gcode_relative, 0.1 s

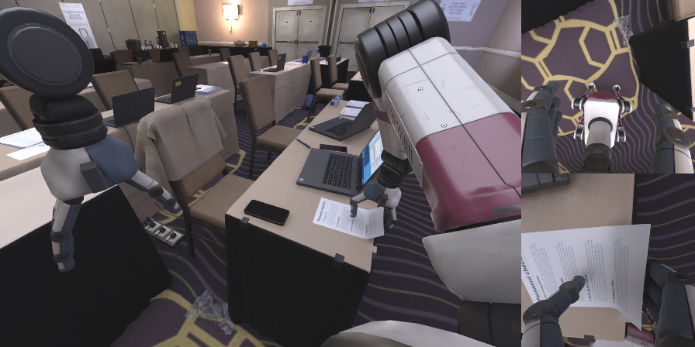R 401 -620 24, 8 4 -100, -88 -47 -9, 64, tips 0 -42 145, 23 41 147, 0 41 147, -23 40 147. L 531 -22 269, 0 0 -100, 0 -100 0, 126, tips 0 76 145, 23 -74 147, 0 -74 147, -23 -74 147. Camera 218 -53 520, 67 -50 -55, -60 -80 0

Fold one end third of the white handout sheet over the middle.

T1 G91 G1 X1.5 Y0.5 Z-0.2 A0.0 B0.0 C0.0 S71.8
T1 M100 (thumb) 0.0 2.6 0.0
T1 M100 (index) 0.0 -1.4 0.0
T1 M100 (middle) 0.0 -1.4 0.0
T1 M100 (ring) 0.0 -1.3 0.0
